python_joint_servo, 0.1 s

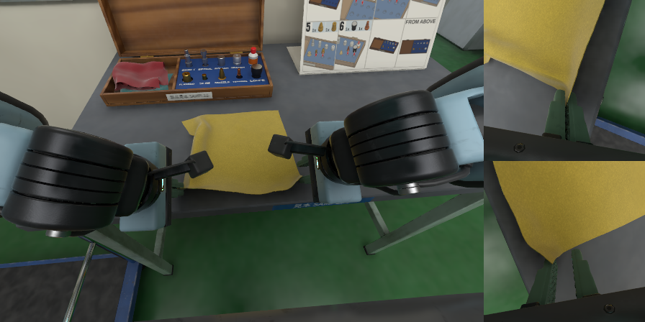R joints 135 43 -95 140 -112 86 8, 439 -140 31, 45 5 -89, 89 0 45, 20. L joints 139 37 -100 141 -112 81 15, 422 102 24, 44 -11 -89, -90 1 -44, 2. Torso joints 261. Base. Head -4 53. Camera 231 -5 353, 60 -4 -80, -7 -100 0
right.servo_j([2.361, 0.756, -1.665, 2.442, -1.956, 1.499, 0.131])
right.gripper.move(0.020)
left.servo_j([2.433, 0.640, -1.753, 2.453, -1.957, 1.408, 0.266])
left.gripper.move(0.002)
torso.move(0.261)
base.move(0.000, 0.000, 0.000)
head.move(-0.069, 0.926)

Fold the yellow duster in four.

right.servo_j([2.390, 0.788, -1.626, 2.382, -1.822, 1.496, 0.038])
left.servo_j([2.433, 0.641, -1.753, 2.454, -1.958, 1.409, 0.267])
left.gripper.move(0.000)
